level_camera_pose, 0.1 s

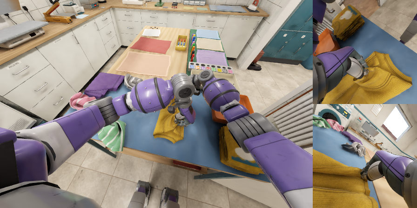R 92 476 471, -32 93 19, -80 -37 46, 0, tips 14 42 125, 21 49 125, 4 52 126, -13 47 122. L 104 466 235, -35 93 13, -87 -37 32, 0, tips 17 -44 122, 21 -58 125, 4 -54 124, -13 -52 122. Base. Camera 501, 0 80 60, 100 0 0
R523619368468593519420463546000t500500500i500500500m500500500r500500500 L526616309465593513413463532000t500500500i500500500m500500500r500500500 B500500500

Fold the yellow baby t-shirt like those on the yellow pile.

Rt502520492i499490496m500494497r500501500 L524617309t500490496i499509497m500502499
